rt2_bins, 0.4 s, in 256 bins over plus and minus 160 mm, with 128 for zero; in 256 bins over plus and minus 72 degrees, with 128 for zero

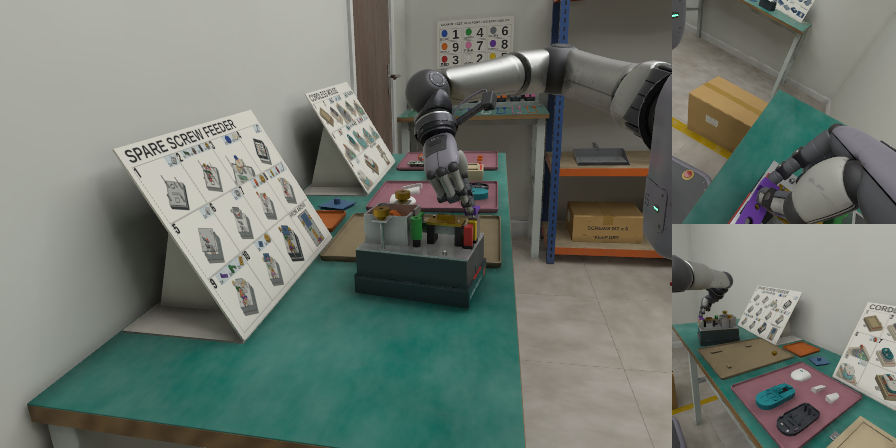R 341 -105 136, -40 3 -92, 12 99 -2, 1, tips 13 28 104, 14 46 106, 5 37 57, -8 35 51. Base. Camera 311 701 369, 27 -91 -30, -96 -26 -6

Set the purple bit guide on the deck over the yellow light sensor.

0 127 129 128 128 129 128 255 128 128 128 128 128 128 128 128 128 128 128 128 128 128 128
